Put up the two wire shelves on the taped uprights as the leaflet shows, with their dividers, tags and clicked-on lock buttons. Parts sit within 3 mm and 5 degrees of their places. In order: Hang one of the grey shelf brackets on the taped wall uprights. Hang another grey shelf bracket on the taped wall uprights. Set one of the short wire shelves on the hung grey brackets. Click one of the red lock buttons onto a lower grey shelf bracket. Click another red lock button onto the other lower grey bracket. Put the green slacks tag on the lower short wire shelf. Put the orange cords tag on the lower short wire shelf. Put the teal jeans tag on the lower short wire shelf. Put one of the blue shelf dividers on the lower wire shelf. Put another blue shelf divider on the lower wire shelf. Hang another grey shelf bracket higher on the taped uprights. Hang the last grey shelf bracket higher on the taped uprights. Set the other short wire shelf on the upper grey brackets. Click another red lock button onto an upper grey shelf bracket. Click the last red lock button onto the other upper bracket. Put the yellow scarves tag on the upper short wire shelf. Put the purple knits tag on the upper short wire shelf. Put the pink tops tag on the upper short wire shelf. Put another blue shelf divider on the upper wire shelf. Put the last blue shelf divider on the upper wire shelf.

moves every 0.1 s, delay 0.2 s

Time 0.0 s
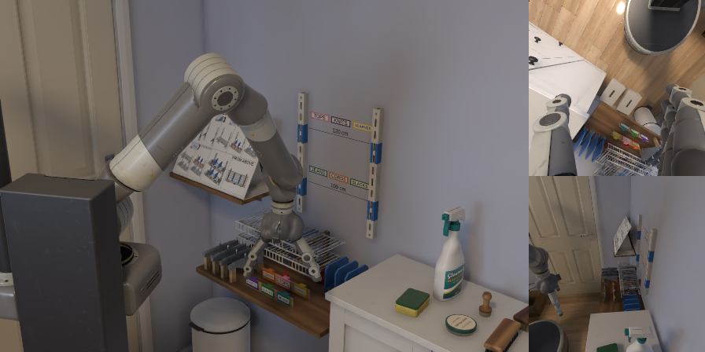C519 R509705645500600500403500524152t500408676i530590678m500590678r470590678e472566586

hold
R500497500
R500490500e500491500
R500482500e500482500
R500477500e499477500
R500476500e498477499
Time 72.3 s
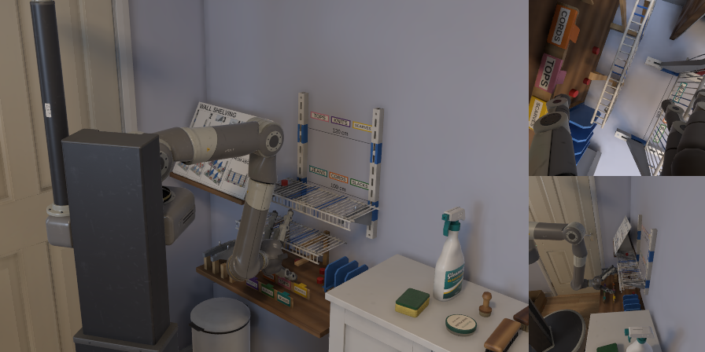C519 R522744752554520582490405530152t500407676i530625657m500591678r470624657e497633703

R533503512504504510500r500495505
R540501510504505513500r500491509
R545499507503505517500r500490511
R542496505502503519500
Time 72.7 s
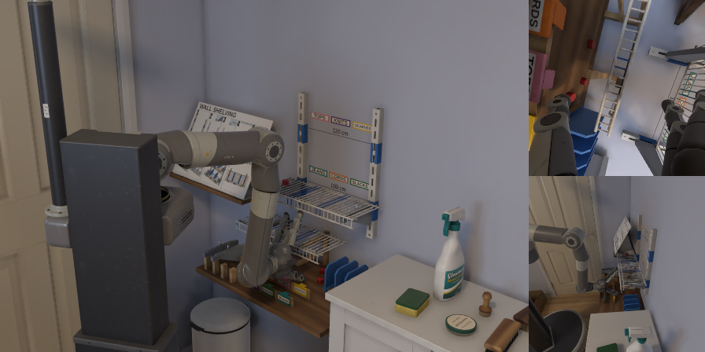C519 R529746755556514581493403521152t500407676i530625657m500591678r470636645e499640699

R530488514500495515500r500487513e498465511
R510500504496499514500r500497503e496474511
R498500499497500508500r500501499e497485507
R498501500
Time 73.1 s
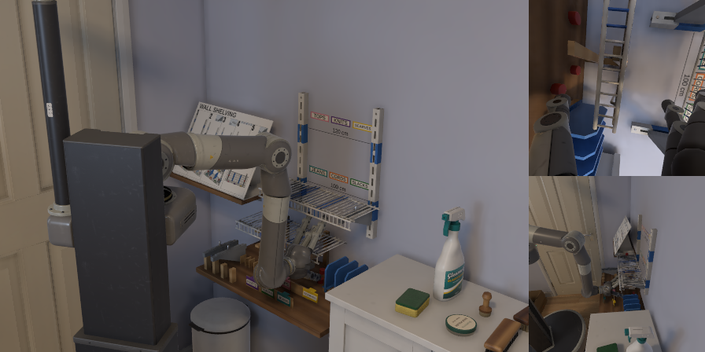C519 R544746756558517580508401515152t500407676i530625657m500591678r470622660e500636698

hold
R500500500r500502498
hold
hold
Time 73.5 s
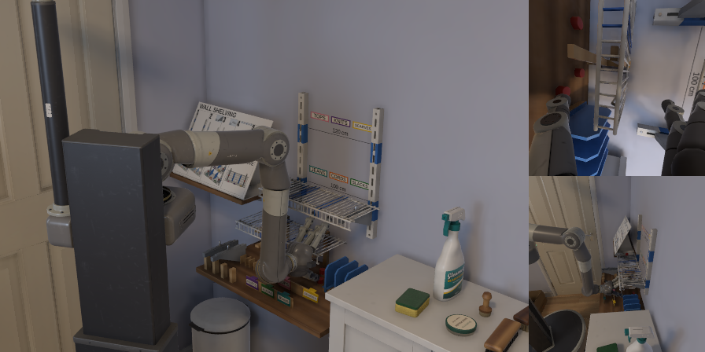C519 R543747756558520579512402516152t500407676i530625657m500591678r470623659e500634699

R500500499r500503497
hold
hold
hold
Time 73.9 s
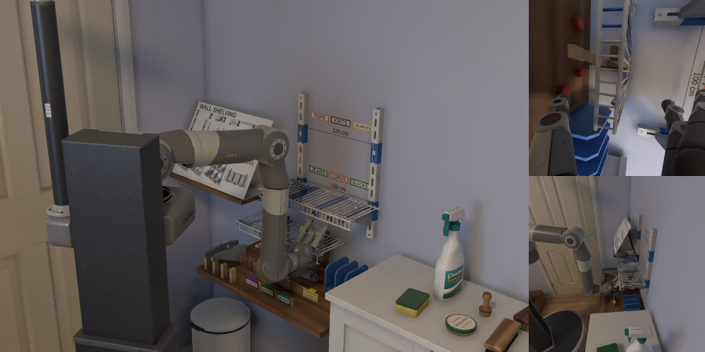C519 R543746756557520579512402517152t500407676i530625657m500591678r470623659e500634699

R503500506
R507501512
R509501515
R510502514
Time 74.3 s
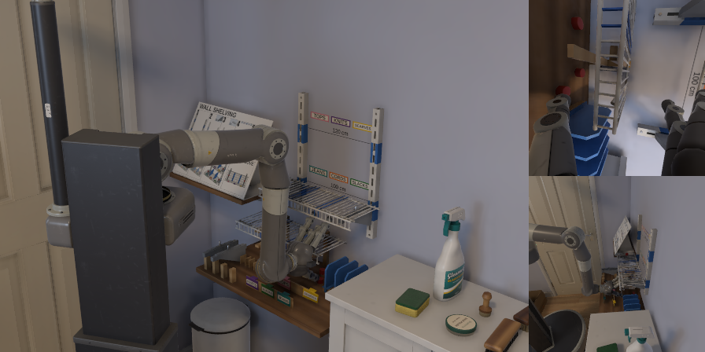C519 R545747758557520579512402516152t500407676i530625657m500591678r470623659e499634700

R506505509
R502507504
R500506500
R500504499499500501500
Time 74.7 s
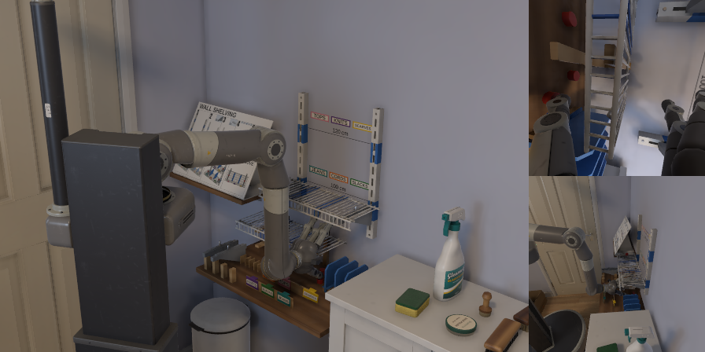C519 R547748762557520579512402516152t500409677i530625657m500591678r470623659e498636702

R500502499498501502500t500495498
R499501497496502503500t500494497
R498502494493502504500t500493497
R498502492491502506500t500492496
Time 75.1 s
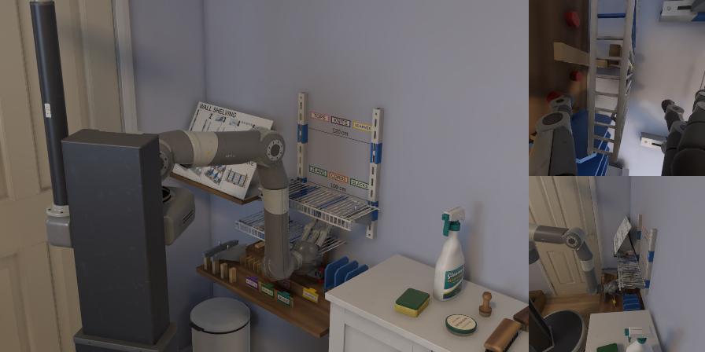C519 R548749762558523578514403518152t500412678i530625657m500591678r470623659e497634703

R499502491489502508500t500491496
R499503491489502508500t500490495
R500504490489502507500t500490495
R502505488489501508500t500489495
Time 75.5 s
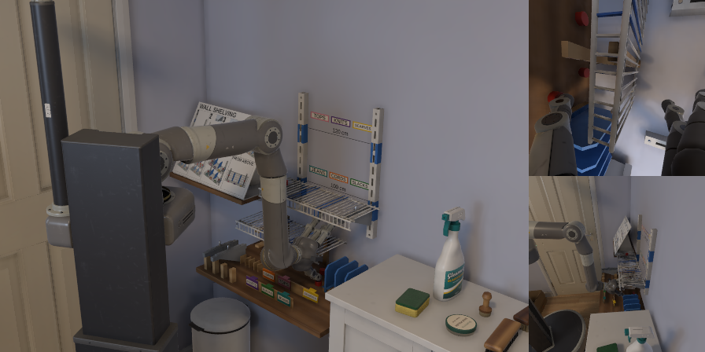C519 R547749759557540572524408532152t500411678i530625657m500591678r470623659e494624707

R504506486489501508500t500489494
R507506483489501508500t500488494
R509507480489500508500t500488494
R511507476490499507500t500488494
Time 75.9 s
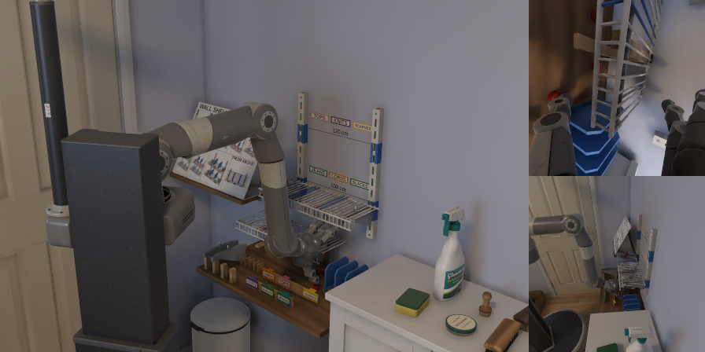C519 R548750755553554566534416542152t500411677i530625657m500591678r470623659e492615709

R507507470493499505500t500488494
R500506465496498503500
R493505464498498501500t500489495e509499490
R489505463499498500500e508501491
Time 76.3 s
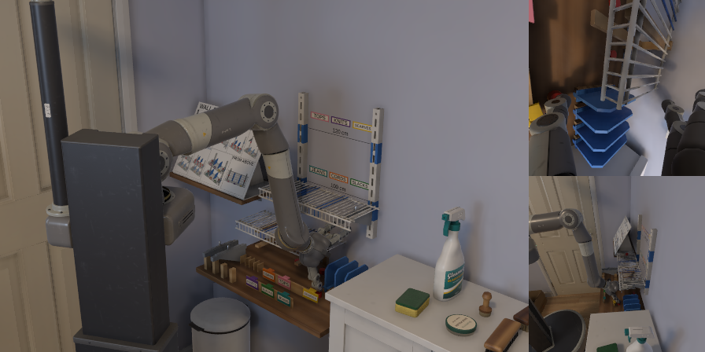C519 R551752745546566559541425552152t500408675i530625657m500591678r470623659e495610705

R486505465
R485505465501499500500
R484504466501499500500t500493497
R485500469t500505503
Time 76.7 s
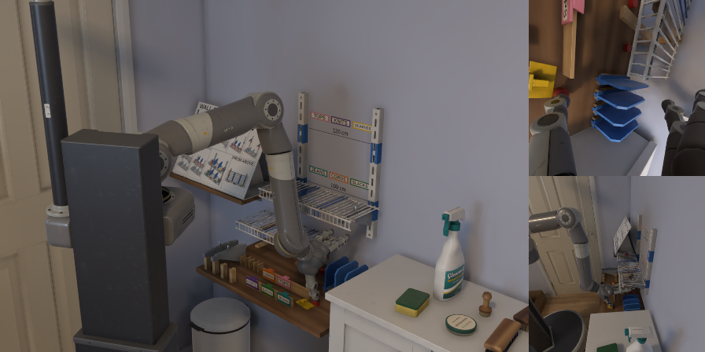C519 R545753728544568559540426554152t500400672i530625657m500591678r470623659e498610700

R488499476t500509504
R491500483t500508504
R496501492
R499501497
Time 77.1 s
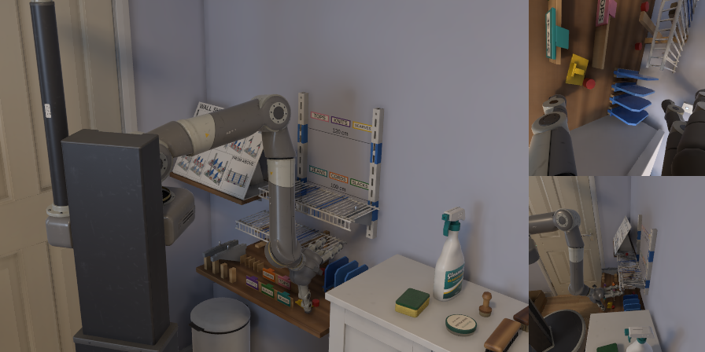C519 R540753717544567560540426554152t500406675i530625657m500591678r470623659e502610696

hold
Rt500501500
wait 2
R500500501
hold
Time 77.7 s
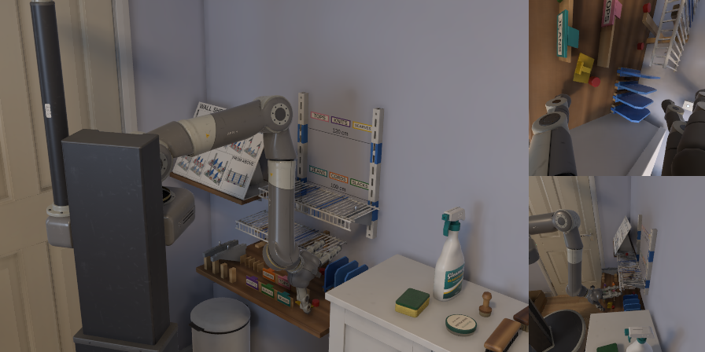C519 R540753717544567560540426554152t500408676i530625657m500591678r470623659e502610695

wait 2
R500495501t500509500m500492500r500502498
R500491501t500512500m500488500
R500488501t500511500m500489500
R500488501t500509499m500490499
R501491503501501499500t500508500m500490500
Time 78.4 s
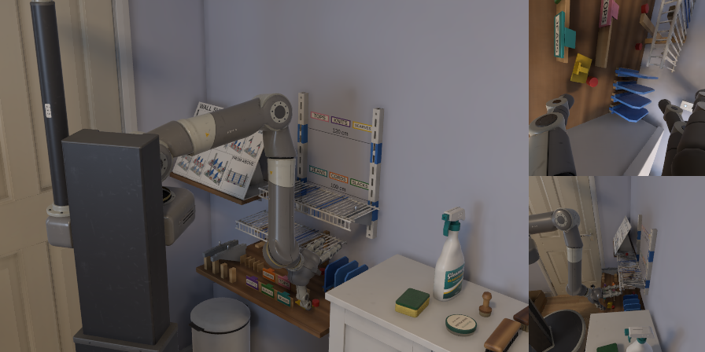C519 R540751717544567560540426554140t500417676i530625657m500580679r470622660e501607695

R502494505501503498500t500507500m500489500
R501498507501504498500t500506500m500489500
R501501508502504498500t500507500m500496500
R501503507502504499500t500507500m500496500
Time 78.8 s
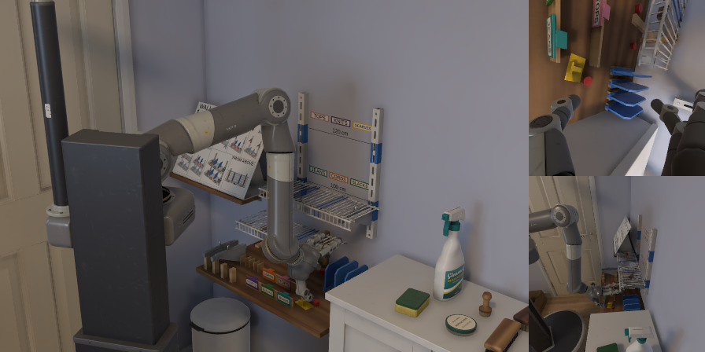C519 R540747718547566559540425552118t500426676i530625657m500568678r470622660e500605696

R502503506502504499500t500508500m500496500
R502503507502503498500t500501500i500499501m500492500
R501504508502503498500t500516501i500495505m500469498r500500499e498509505
R501505508502504498500t500502500i500500499m500501500r500503497e497509507
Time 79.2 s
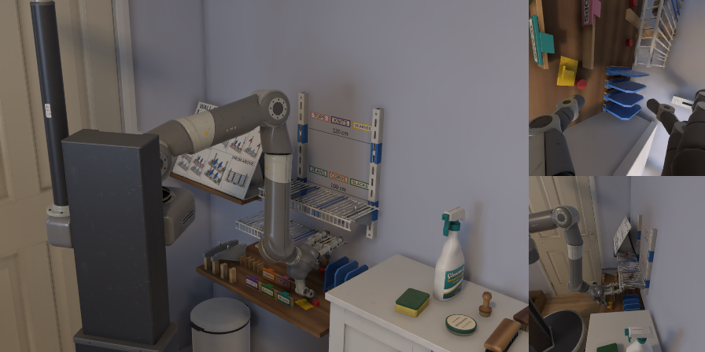C519 R541748721551563558541422548105t500434676i530625657m500562678r470622660e500607697

R501505507502504498500t500502499i500501499m500508500
R502505506502504498500m500515500r500505496
R502504505502503499500r500505496
R501502503501502499500r500505496
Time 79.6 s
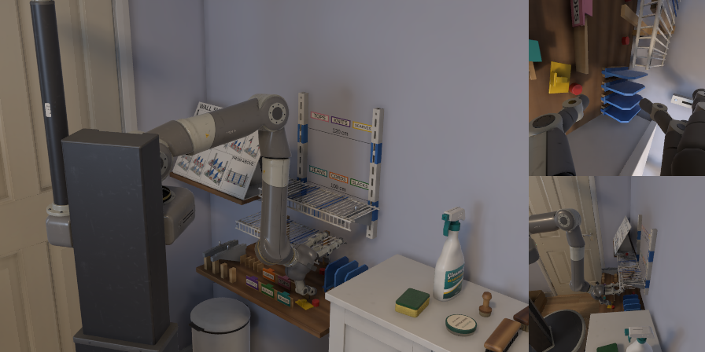C519 R542750725556560557541420543096t500438677i530624657m500557679r470620661e500611699

Rr500502498
hold
R500500500
R500501501
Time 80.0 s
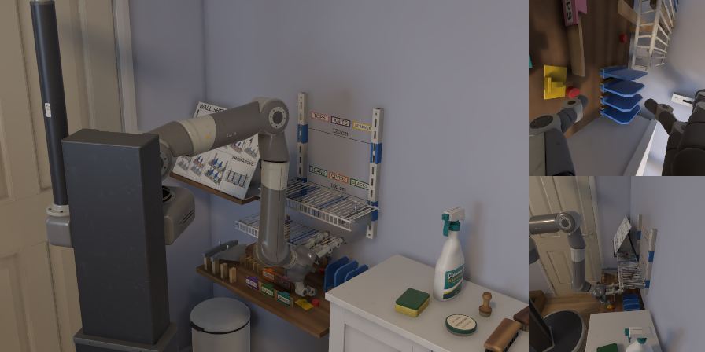C519 R543751726559558556542419541099t500438676i530625657m500560678r470624657e499613699

R502505502
R503509504500500501500
R504512505
R504513505
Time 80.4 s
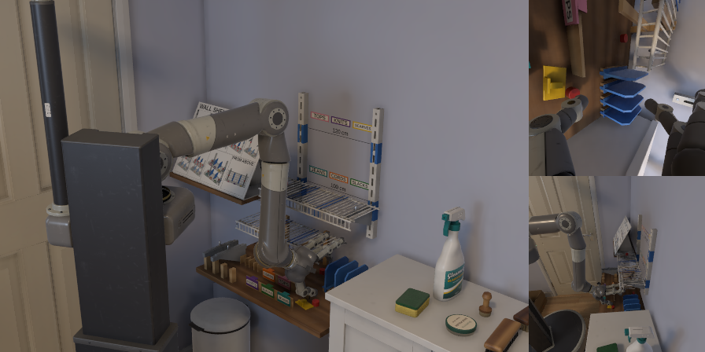C519 R543753727558559556542419541099t500438676i530625657m500560678r470625657e500614700

R503511503
R501509501
hold
R499503499t500496500
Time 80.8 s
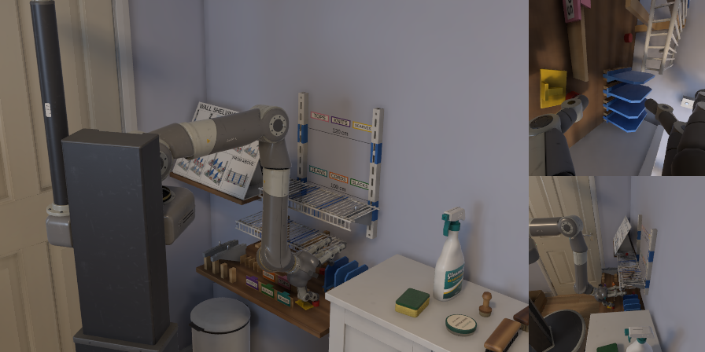C519 R545758728558559556542419541096t500441676i530625657m500560678r470625657e500619700

R497502494t500495500
R495502488t500493500
R491501478t500492500
R488501471t500491500
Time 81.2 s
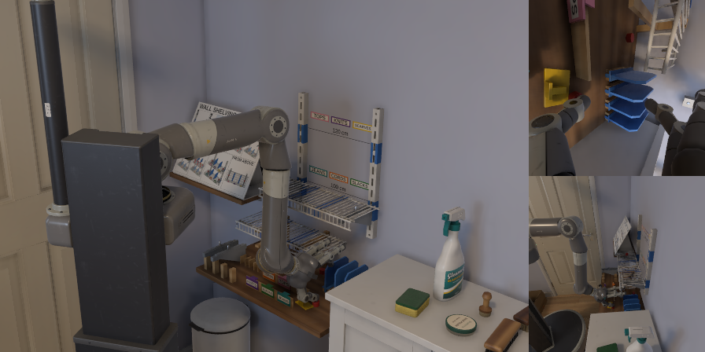C519 R543758726558559556542419541095t500442676i530625657m500560678r470625657e500619699

R486502469t500491500
R487502469t500490500
R489502475t500489499
R492503482t500489499
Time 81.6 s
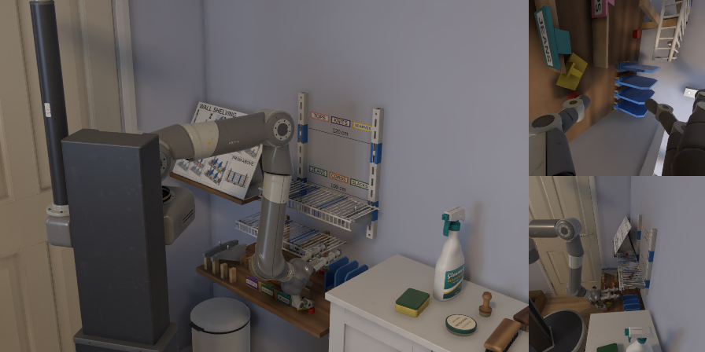C519 R538758714558559557542419541096t500441676i530625657m500560678r470625657e504620693

R495503490t500488499
hold
Rt500486499
hold
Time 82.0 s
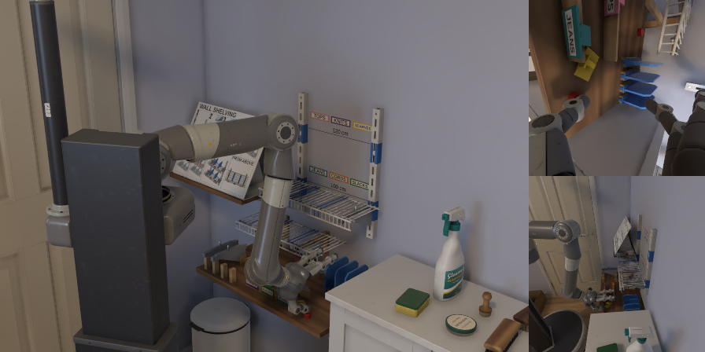C519 R536758710558559557542419541096t500441676i530625657m500560678r470625657e506621691

R500501499t500495500m500496500
R500495499t500507500m500488500
R500488501t500509500m500488500
R499482503498500501500t500510500m500488496
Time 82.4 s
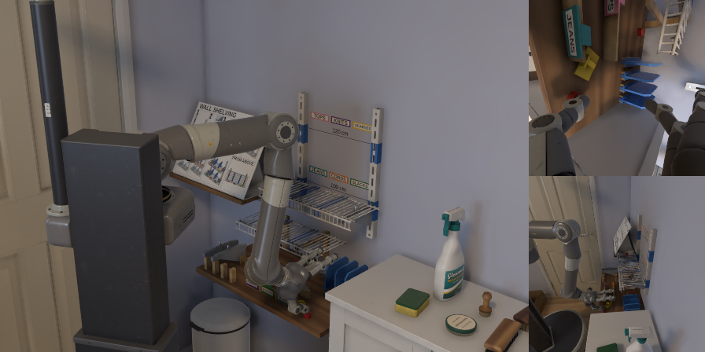C519 R536757709558559556543419541092t500440676i530625657m500556678r470625657e506620691

R497482503494501503500t500507499m500488489
R496491502489501506500t500509492m500487483
R495500501486501508500t500511487m500489487e473473529
R495505499485501510500t500512484m500490493
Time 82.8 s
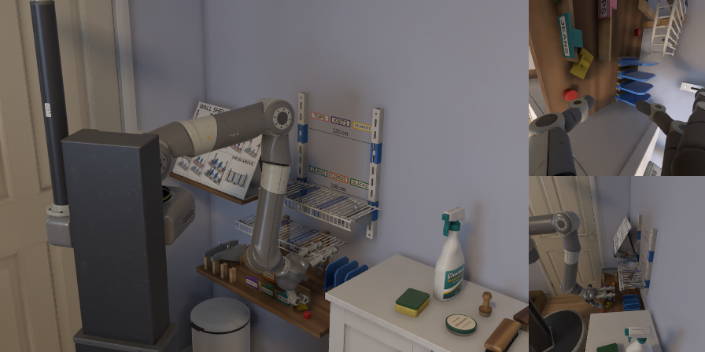C519 R535751710555566550547425547063t500452675i530625657m500538667r470625657e501609696

R495507499484501511500t500511488m500491498
R496508498484501512500t500508493m500494499
R497508497484500512500t500505497m500496499
R497507497485499513500t500503500
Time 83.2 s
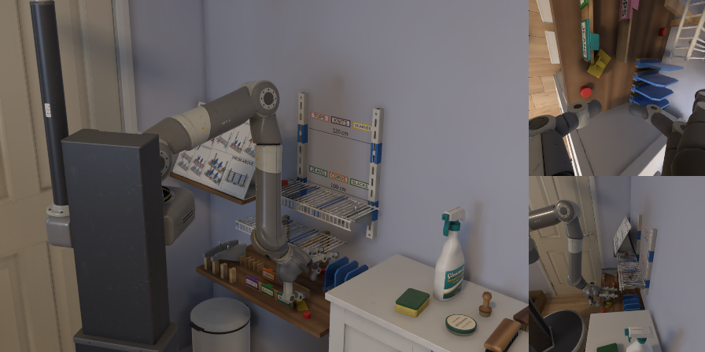C519 R533754709543584533558446561037t500466658i530625657m500527660r470625657e491600705

R497507496486499514500t500503501
R499506496487499514500t500504501m500499500
R500507496488498513500t500499501m500495499r500499500
R501507496490498513500t500503500m500499500r500500499
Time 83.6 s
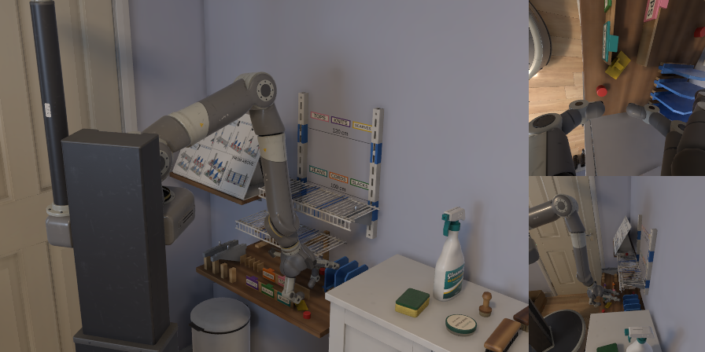C519 R531758707525596515565472571031t500470658i530624657m500525660r470625657e493595701

R502507496492499513500r500501500
R504509496493499513500m500502501
R503513497495499511500
R501516499498499507500
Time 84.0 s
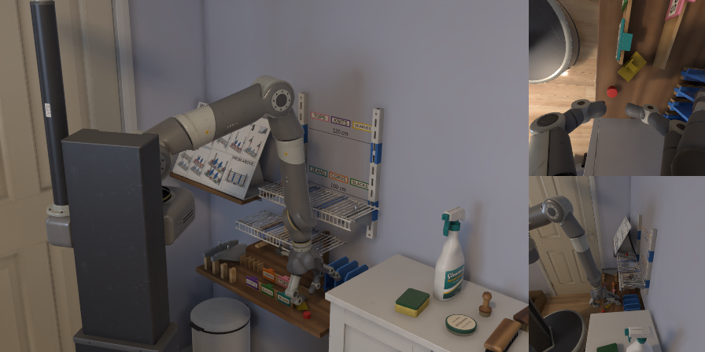C519 R532762705504600501566497575028t500473658i530624657m500524660r470625656e506598683

R499517500
R499511500
hold
hold
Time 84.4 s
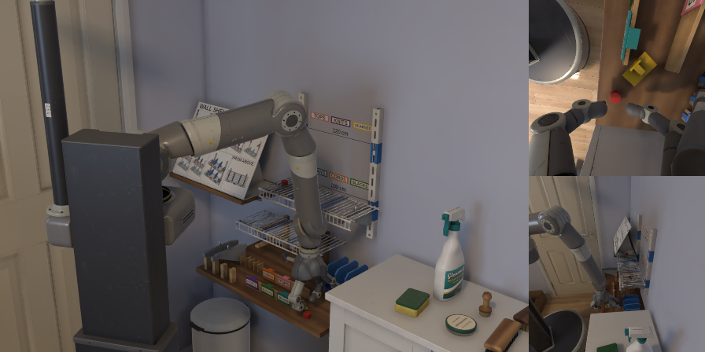C519 R531768705499600500565501576028t500473658i530624657m500524660r470625657e511606678

hold
R499505499500501499500
R499509498
R499511499
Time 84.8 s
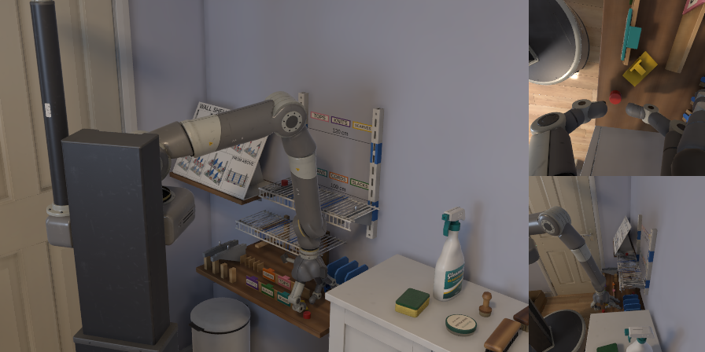C519 R531768705500600500566500575028t500473658i530624657m500524660r470625657e510606679

R500511500
R499512500
R500509500
R500505500
